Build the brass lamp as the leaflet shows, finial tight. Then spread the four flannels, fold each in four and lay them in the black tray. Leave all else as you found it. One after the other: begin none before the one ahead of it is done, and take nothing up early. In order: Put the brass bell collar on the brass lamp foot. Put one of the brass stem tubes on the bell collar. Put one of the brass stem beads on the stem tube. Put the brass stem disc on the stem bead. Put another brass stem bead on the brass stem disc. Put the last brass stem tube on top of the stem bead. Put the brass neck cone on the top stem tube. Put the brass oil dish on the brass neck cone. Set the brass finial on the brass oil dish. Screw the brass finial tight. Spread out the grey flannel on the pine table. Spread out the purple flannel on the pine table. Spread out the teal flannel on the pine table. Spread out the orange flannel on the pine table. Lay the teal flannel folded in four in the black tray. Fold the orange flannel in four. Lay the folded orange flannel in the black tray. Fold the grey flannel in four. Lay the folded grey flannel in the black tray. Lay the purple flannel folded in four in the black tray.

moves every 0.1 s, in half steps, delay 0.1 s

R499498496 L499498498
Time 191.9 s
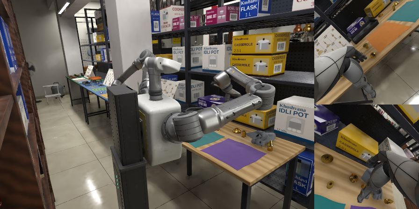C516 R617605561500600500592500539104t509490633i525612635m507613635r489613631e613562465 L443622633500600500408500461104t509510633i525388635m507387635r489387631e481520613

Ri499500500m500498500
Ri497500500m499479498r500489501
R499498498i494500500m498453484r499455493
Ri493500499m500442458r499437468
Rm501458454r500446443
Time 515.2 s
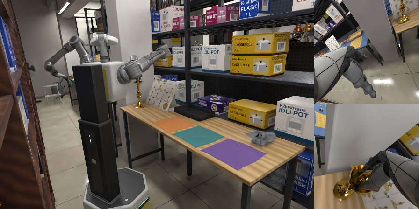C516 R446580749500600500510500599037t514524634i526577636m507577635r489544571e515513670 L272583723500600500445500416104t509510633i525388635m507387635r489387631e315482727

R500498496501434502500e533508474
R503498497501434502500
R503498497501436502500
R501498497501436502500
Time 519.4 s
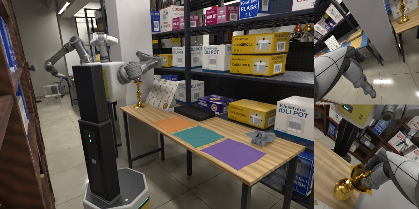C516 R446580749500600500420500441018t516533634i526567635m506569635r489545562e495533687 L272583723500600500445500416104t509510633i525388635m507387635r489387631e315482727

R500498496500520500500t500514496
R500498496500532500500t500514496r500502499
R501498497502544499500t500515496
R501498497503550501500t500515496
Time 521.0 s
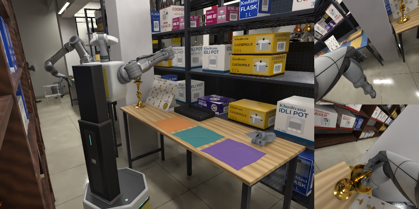C516 R446580749501600500426501567018t516533634i526567636m507568635r489547560e520513666 L272583722500600500445500416104t509510633i525388635m507387635r489387631e315482727

R501498497501550502500t500518494i498490497m500493498
R499498498501550502500t500521493i498489496m500492497
R500498500500550500500t500521493
R499498498500550500500t500522493
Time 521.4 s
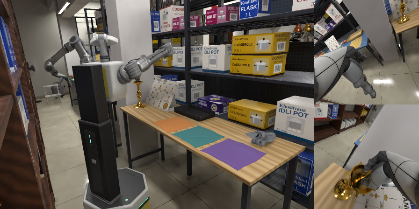C516 R446580749500600500456500590018t516533634i526566635m507568635r489547560e519509665 L272583723500600500445500416104t509510633i525388635m507387635r489387631e315482727

R499498498500550500500t500521493e485498512
R499498498500550500500t500521493
R501498497502550499500t500522493
R501498497502550499500t500522493
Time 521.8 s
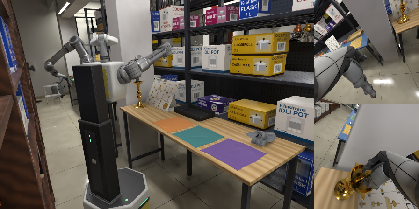C516 R446580749500600500492500600018t516533634i526566635m507568635r489547560e516509667 L272583723500600500445500416104t509510633i525388635m507387635r489387631e315482727

R502498499500550500500t500521493
R500498500500552500500t500521493e461488526
R501498497500552500500t500522493
R501498497499550498500t500521493
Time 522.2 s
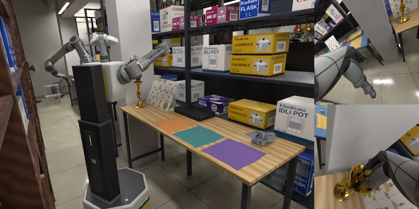C516 R446580749499600501530499595018t516533634i526566635m507568635r489547560e509507672 L272583722500600500445500416104t509510633i525388635m507387635r489387631e315482727

R502498499499550498500t500521493
R501498497500550500500t500522493e452486525
R501498497500550500500t500522493
R501498497497550499500t500522493
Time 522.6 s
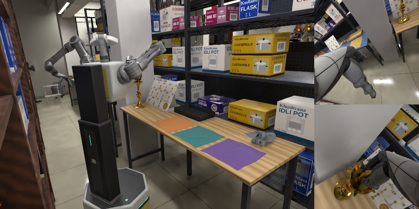C516 R446580749499600501563500577018t516533634i526566635m507568635r489547560e500505677 L272583723500600500445500416104t509510633i525388635m507387635r489387631e315482727

R501498497497548499500t500522493
R501498497500540500500t500520493i498491497m500493497
R501498497500532500500t500520493i498490497
R501498497499518498500t500522493
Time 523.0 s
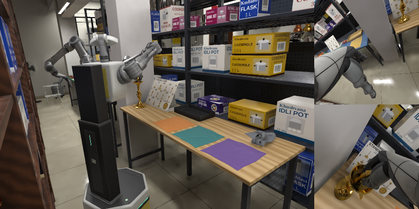C516 R446580749499600500584500554018t516533634i526566635m507568635r489547560e492505681 L272583723500600500445500416104t509510633i525388635m507387635r489387631e315482727

Rt500522493
Rt500522493
Rt500521493
Rt500518494i498491497m499493497
Rt500508498i499496499m500497499
Rt500499500i500501500m500501500
hold
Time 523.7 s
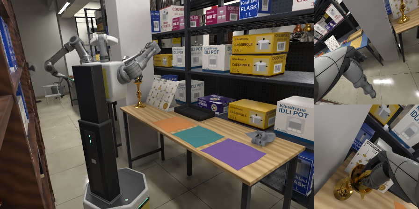C516 R446580749500600500585500552021t515531634i526567636m507569635r489547560e491505682 L272583723500600500445500416104t509510633i525388635m507387635r489387631e315482727

Ri500501500m500501500
Rt500500499i500501500m500501500
Rt500499500i500503500m500503500
Rt499495500i500507500m500506500r500499502
Rt499492500i500509500m500507500r500497506
Rt499494500i500506500r500497507
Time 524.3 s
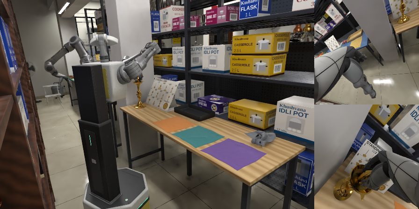C516 R446580749500600500585500552029t515528634i526573636m507573635r489546561e491505682 L272583723500600500445500416104t509510633i525388635m507387635r489387631e315482727

Rt500498500r500498507
Rr500499505
hold
Rr500500502
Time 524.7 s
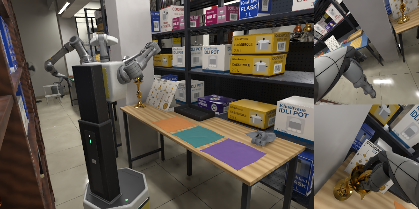C516 R446580749500600500585500552037t514524634i526577636m507577635r489543570e491505682 L272583723500600500445500416104t509510633i525388635m507387635r489387631e315482727

hold
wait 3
R501500497
R501500497500490500500
R500500496500474500500
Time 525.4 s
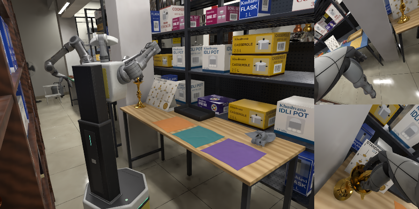C516 R446581749500600500584500555037t514524634i526577636m507577635r489543571e492505681 L272583723500600500445500416104t509510633i525388635m507387635r489387631e315482727

R500498496501458502500
R503498497501444502500e547502477
R502498495501436502500
R500498496501434502500
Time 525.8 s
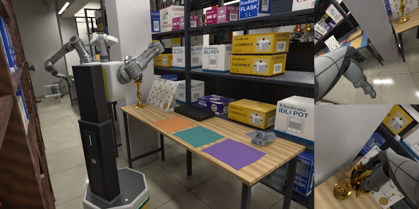C516 R446581749500600500556500583037t514524634i526577636m507577635r489543571e502505676 L272583723500600500445500416104t509510633i525388635m507387635r489387631e315482727

R501498497501434502500
R501498497500436500500e547512471
R501498497501436502500
R500498496501434502500
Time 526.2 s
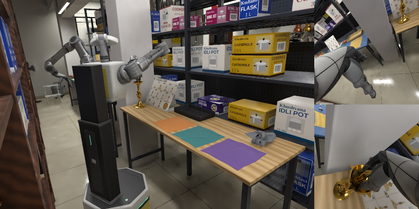C516 R446581749501600500510500599037t514524634i526577636m507577635r489543571e513508670 L272583723500600500445500416104t509510633i525388635m507387635r489387631e315482727

R500498496501434502500e534510476
R501498497501434502500
R501496497501434502500
R501498497501436502500
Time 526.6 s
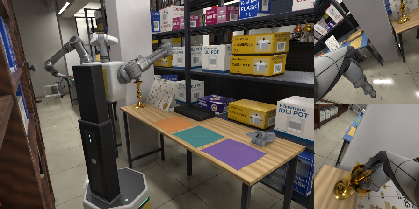C516 R446581749501600500461500592037t514524634i526577636m507577635r489543571e518509665 L272583723500600500445500416104t509510633i525388635m507387635r489387631e315482727

R504498499501436502500
R504496499500436500500
R501496497500436500500
R499498496500434500500
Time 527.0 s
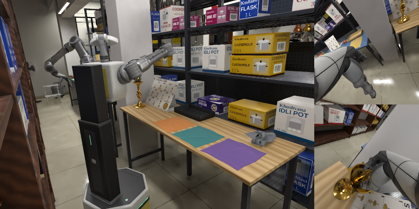C516 R446581749500600500422500563037t514524634i526577636m507577635r489543571e519512666 L272583723500600500445500416104t509510633i525388635m507387635r489387631e315482727

R500498496500432500500
R500498496498434501500
R501498497498434501500
R501500497500434500500e457542543
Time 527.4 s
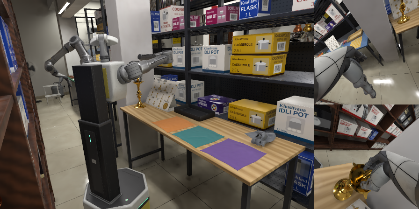C516 R446580749499600500402499518037t514524634i526577636m507577635r489543571e516526673 L272583723500600500445500416104t509510633i525388635m507387635r489387631e315482727

R500500496499434498500
R502498495499434498500
R503500497499436498500e432514546
R503500497499436498500
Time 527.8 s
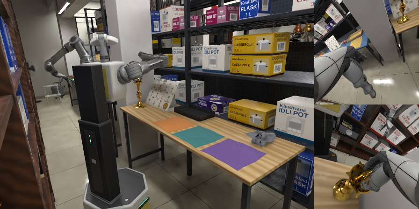C516 R446581749499600501405499469037t514524634i526577636m507577635r489543571e505531681 L272583723500600500445500416104t509510633i525388635m507387635r489387631e315482727

R500498496499446496500
R500500496500460496500
R503500497501476497500
hold
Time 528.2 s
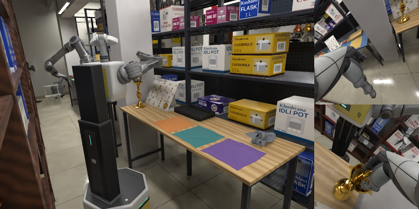C516 R446581749499600500419499441037t514524634i526577636m507577635r489543571e496533686 L272583723500600500445500416104t509510633i525388635m507387635r489387631e315482727

hold
hold
R500498496499500498500
hold
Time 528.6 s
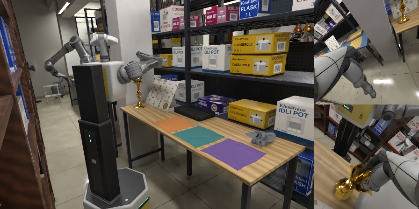C516 R446581749500600500420500440037t514524634i526577636m507577635r489543571e495532687 L272583723500600500445500416104t509510633i525388635m507387635r489387631e315482727

Rt500503500i500496500m500498500
Rt501505500i500494500m500496500
Rt501505500i500494500m500496500
Rt501504500i500494500m500496500
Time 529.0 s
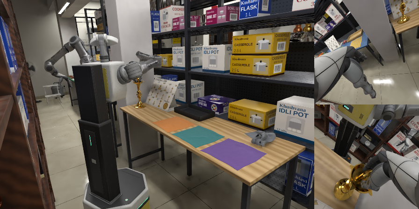C516 R446581749500600500420500440028t515528634i526572636m507574635r489543571e495532687 L272583723500600500445500416104t509510633i525388635m507387635r489387631e315482727

Rt501504500i500494500m500496500
Rt501504500i500494500m500496500
Rt501504500i499499499m500495500
Rt500499500i499497499m500499500
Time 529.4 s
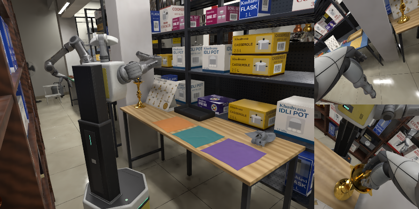C516 R446581749500600500420500440021t515532634i526568636m507570636r489543571e495532687 L272583723500600500445500416104t509510633i525388635m507387635r489387631e315482727

Rt500507498i499494498m500497499r500500499
Rt501514496i499490497m500494497r500500497
Rt501516495i498490497m500493497
Rt501515496i498490497r500500497
Rt501513497r500500497
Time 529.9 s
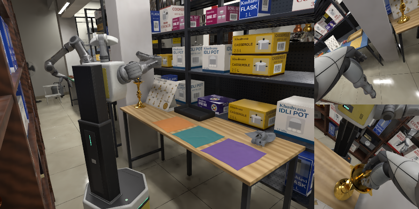C516 R446581749500600500420500440018t516534634i526567636m507569635r489543568e495532687 L272583723500600500445500416104t509510633i525388635m507387635r489387631e315482727

Rt501513496r500500497
Rt501513496r500500497
Rt501513496r500501497
Rt500513496r500501497
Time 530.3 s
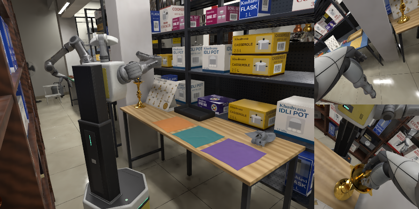C516 R446581749500600500420500441018t516533634i526567636m507569635r489544564e495532687 L272583723500600500445500416104t509510633i525388635m507387635r489387631e315482727

Rt500513496r500501497
R501498497500504500500t500513496r500501498
R501498497500514500500t500513496
R500498496502526499500t500514496r500502499
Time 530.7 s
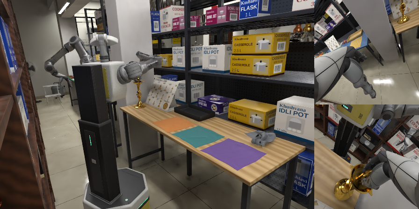C516 R446581749500600500417500444018t516533634i526567636m507569635r489545561e496533686 L272583723500600500445500416104t509510633i525388635m507387635r489387631e315482727

R500498496502538499500t501515495m499493497e536490482
R501498497501546502500t501517495i498489497m499492497
R501498497501550502500t501518494
R501498497501550502500t501519494i498488496m500492497
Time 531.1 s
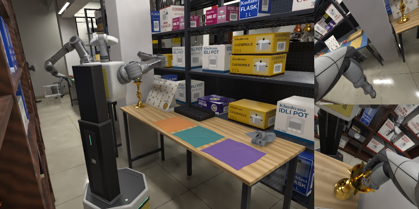C516 R446581749500600500403500474018t516534634i527566636m506568635r489547560e506531681 L272583722500600500445500416104t509510633i525388635m507387635r489387631e315482727

R499498498501550502500t501519494
R499498496500550500500t501519494i497488496e536480471
R499498496500550500500t501519493
R499498498501550502500t501519493
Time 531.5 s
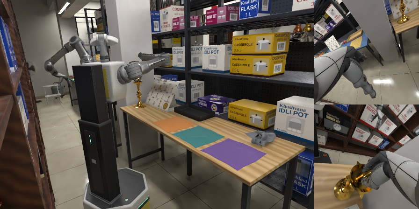C516 R446581749501600499401501512017t516533634i526566636m507568634r489547560e515527674 L272583723500600500445500416104t509510633i525388635m507387635r489387631e315482727

R499498498503548501500t500515495i498491497m500495498e522464474
R501498497503548501500t500513496i498492497m500496498
R499498498500550500500t500514496
R499498498500550500500t500514496
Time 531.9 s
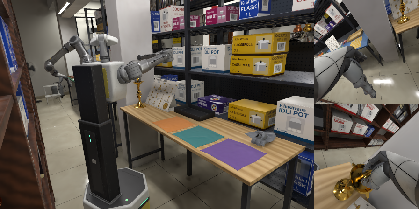C516 R446581749500600500412500548018t516533634i526566635m507568634r489547560e519518668 L272583722500600500445500416104t509510633i525388635m507387635r489387631e315482727

R501498497502550499500t500516495i498491497m500495498
R501498497502550499500t500518495
R501498497500550500500t501519494i498489497m500494498e482446492
R499496498501550502500t501520494
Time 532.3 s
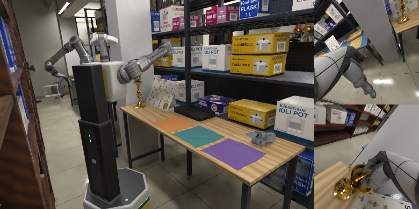C516 R446581749501600500436501577018t516533634i526566635m507568634r489547560e517505665 L272583722500600500445500416104t509510633i525388635m507387635r489387631e315482727

R499496498501550502500t501520494m500493498
R499498498503550501500t501520493
R499498498502550499500t501520493
R499498498500550500500t501520493
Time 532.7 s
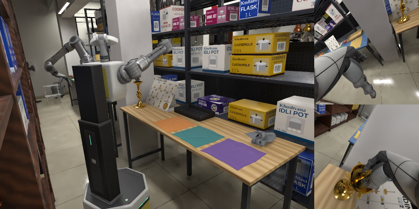C516 R446581749500600500469500595018t516533634i527566636m507568635r489547560e516504665 L272583723500600500445500416104t509510633i525388635m507387635r489387631e315482727

R500498500500552500500t501520493m499493497
R499498498500552500500t501520493e473494519
R499498498500550500500t501521493
R499498498500550500500t501520493
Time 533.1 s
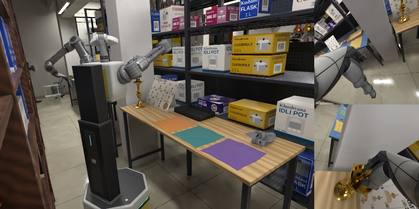C516 R446581749500600500507500600017t516533634i527565636m506567634r489547560e511503669 L272583723500600500445500416104t509510633i525388635m507387635r489387631e315482727

R501498497500550500500t501520493
R501498497499550498500t500520493e455486527
R501496497499550498500t500520493
R501498497499550498500t500520493
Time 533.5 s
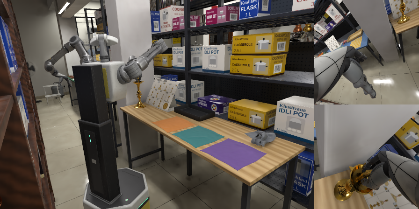C516 R446581749500600501543500590017t516533634i527565636m506567635r489547560e503501673 L272583723500600500445500416104t509510633i525388635m507387635r489387631e315482727

R501498497500550500500t500520493
R501496497498550501500t500520493e448492525
R501496497497550499500t500520493
R501498497499546498500t500520493
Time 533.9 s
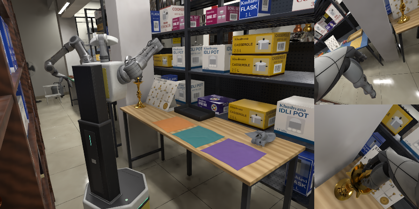C516 R446581749500600500573500568017t516533634i527565636m506567634r489547560e493499678 L272583723500600500445500416104t509510633i525388635m507387635r489387631e315482727

R501498497500536500500t500520493
R501496497500524500500t500520493
R501496497499512498500t500520493
Rt500518495i498490497m500495498
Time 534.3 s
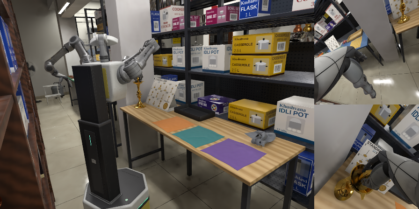C516 R446581749500600501585499552017t516533634i527565636m506567634r489547560e489500681 L272583723500600500445500416104t509510633i525388635m507387635r489387631e315482727

Rt500520493i497489496m500494497
Rt500520493
Rt500513497i498494498m500496499
Rt500502500i500499500m500499500
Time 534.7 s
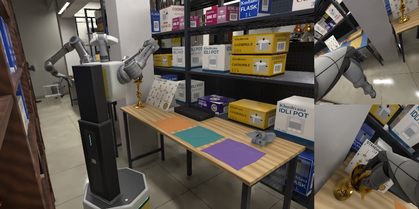C516 R446581749501600500585499552019t516532634i526566636m506568635r489547560e488500681 L272583723500600500445500416104t509510633i525388635m507387635r489387631e315482727

Rt500499500i501500500m500501500
Ri501501500
Rt500500499m500501500
Rt500500499i500501500m500501500
Rt499497500i500504500m500505500
Rt499492500i499510499m500508500r500498504
Rr500497507
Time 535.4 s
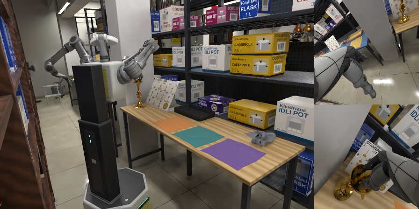C516 R446581749501600500585499552029t515527634i527571636m506573635r489546561e488500681 L272583723500600500445500416104t509510633i525388635m507387635r489387631e315482727

Rt499496501r500497507
Rt500500501m501501500r500499506
Rt500501500r500500504
Rr500500503
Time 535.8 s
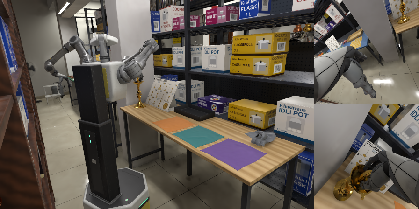C516 R446581749501600500585499552037t514524634i526577635m507577635r489544570e488500681 L272583723500600500445500416104t509510633i525388635m507387635r489387631e315482727

hold
hold
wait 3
R501498497501496502500
R500498496501482502500
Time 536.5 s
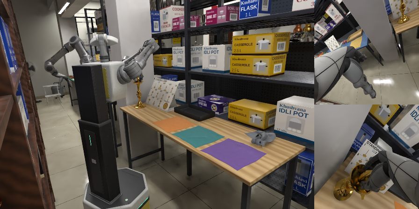C516 R446581750500600500585500553037t514524634i526577635m507577635r489543571e489500680 L272583723500600500445500416104t509510633i525388635m507387635r489387631e315482727

R500498496500466500500
R503498497500450500500e538498481
R502500495500440500500
R500498496500436500500
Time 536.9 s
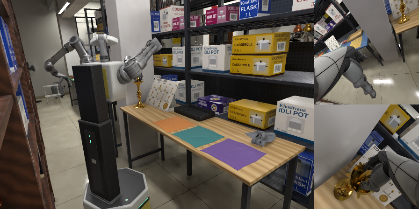C516 R446581749501600500561500579037t514524634i526577635m507577635r489543571e497499676 L272583723500600500445500416104t509510633i525388635m507387635r489387631e315482727

R501498497501434502500
R501498497501434502500
R503500497501434502500e549516472
R500500496501434502500
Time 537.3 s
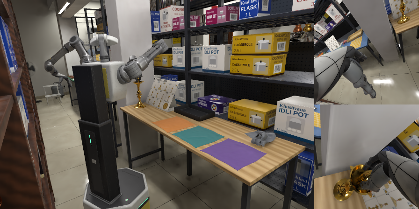C516 R446581749501600500516500599037t514524634i526577635m507577635r489543571e509503670 L272583723500600500445500416104t509510633i525388635m507387635r489387631e315482727

R500498496501434502500
R503496497501436502500
R503498497501436502500
R501498497500434500500e503486490
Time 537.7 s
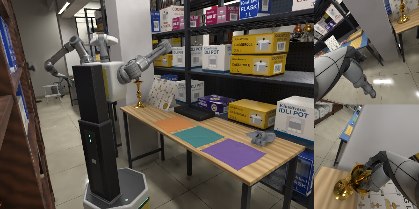C516 R446581749500600500467500594037t514524634i526577635m507577635r489543571e516504665 L272583723500600500445500416104t509510633i525388635m507387635r489387631e315482727

R502498499500436500500
R502496499501436502500
R501498497500436500500
R503498497500434500500
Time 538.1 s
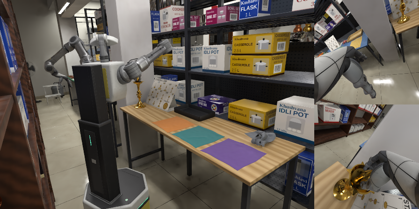C516 R446581749501600501426500568037t514524634i526577635m507577635r489543571e517506665 L272583723500600500445500416104t509510633i525388635m507387635r489387631e315482727

R502498495498434501500
R500498496498434501500
R499498496500434500500
R499500496500434500500e465552542
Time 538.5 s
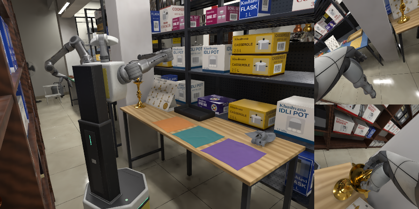C516 R446580749499600501403499524037t514524634i526577635m507577635r489543571e517523671 L272583723500600500445500416104t509510633i525388635m507387635r489387631e315482727

R500500496499434498500
R502498495499434498500
R502500495499434498500
R503500497499434496500e426514546
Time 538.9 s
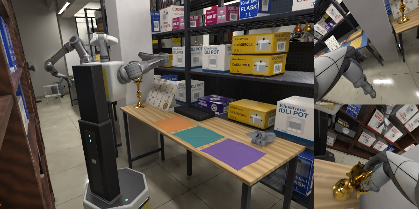C516 R446580749499600501403499475037t514524634i526577635m507577635r489543571e507530680 L272583723500600500445500416104t509510633i525388635m507387635r489387631e315482727

R501500497499440496500
R500498496499452498500
R502498495499468498500
R502498495499486496500
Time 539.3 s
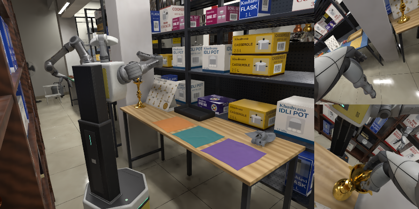C516 R446580749498600500419499442037t514524634i526577635m507577635r489543571e496532686 L272583723500600500445500416104t509510633i525388635m507387635r489387631e315482727

hold
hold
R501500497
Rt500502500i500498500m500498500
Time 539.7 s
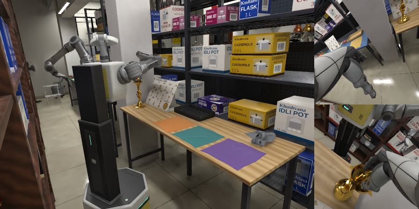C516 R446581749500600500419500441037t514524634i526577635m507577635r489543571e495531687 L272583723500600500445500416104t509510633i525388635m507387635r489387631e315482727

Rt501504500i500496500m500496500
hold
Rt501504500i500496500m500496500
Ri500496500m500496500
